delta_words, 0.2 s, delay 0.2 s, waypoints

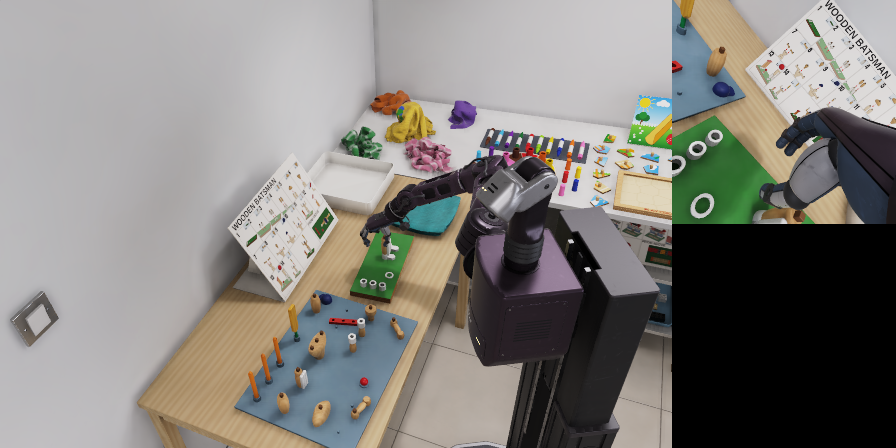R 32 1197 1351, -2 100 1, -98 -2 18, 40, tips 13 13 104, 20 66 105, 6 65 105, -8 34 55, -18 33 49. Base. Camera 1335, -5 63 77, 100 8 0

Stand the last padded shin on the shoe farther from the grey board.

R left 7 up 1 near 13 tipaway 0 open 1t500500500i500500500m500500500r500500500l500500500 B499500500
